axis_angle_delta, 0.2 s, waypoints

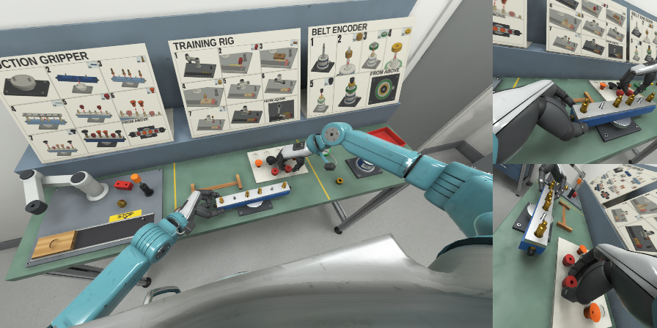R 456 -269 30, 0 0 -100, 51 86 0, 24, tips 15 24 125, 21 63 125, 4 63 125. L 367 5 45, 0 -79 -62, -100 -1 1, 16, tips 16 -25 124, 16 -69 125, 6 -44 63. Base. Head -14 54. Camera 106 -18 616, 56 -14 -81, -25 -97 0

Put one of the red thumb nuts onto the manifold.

right position: 0.0 0.0 0.0; gripper: 2.1; thumb: 0.0 0.3 -0.1; index: 0.0 0.0 0.0; middle: -0.1 -0.2 0.0
left position: 0.0 0.0 0.0; rotation: -0.06 -0.48 -0.88 0.2; gripper: 0.1; thumb: 0.4 -3.5 -1.4; index: 0.5 3.6 -1.6; middle: 0.0 -0.1 -0.1
base: 0.0 0.0 0.0
